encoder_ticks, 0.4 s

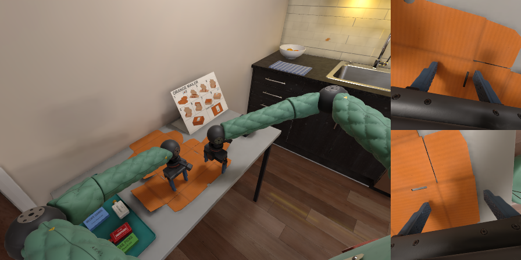R joints 88 30 -106 102 83 -73 -38, 746 -26 40, 3 1 -100, -93 -38 -3, 103. L joints 83 44 -100 102 -89 77 -100, 731 174 22, -16 -7 -98, -38 93 0, 70. Torso joints 671. Base. Camera 130 330 816, 73 -31 -61, -41 -91 -4
3052,2385,845,3212,2988,1217,1616,103,2988,2544,906,3213,1036,2928,912,70,671,0,0,2048

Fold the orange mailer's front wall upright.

3043,2376,845,3201,2987,1219,1620,106,2988,2544,906,3213,1036,2928,912,70,670,0,0,2048
